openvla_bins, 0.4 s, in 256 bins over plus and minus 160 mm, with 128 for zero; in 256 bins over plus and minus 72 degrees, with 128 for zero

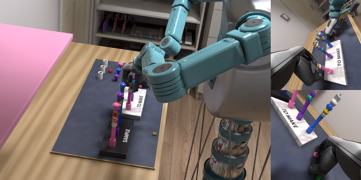R 18 -9 1932, -14 87 48, -97 -3 -22, 12, tips 17 27 106, 17 65 108, 7 44 74. L -23 -4 1677, -18 86 48, 53 49 -69, 4, tips 17 -33 106, 18 -59 108, 7 -45 64. Base. Camera 939, 10 -87 -49

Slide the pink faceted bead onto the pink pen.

128 128 128 128 128 128 14 127 129 128 129 122 128 128 128 128 128 128 128 128 128 128 34 128 134 129 127 122 128 128 129 131 128 128 128
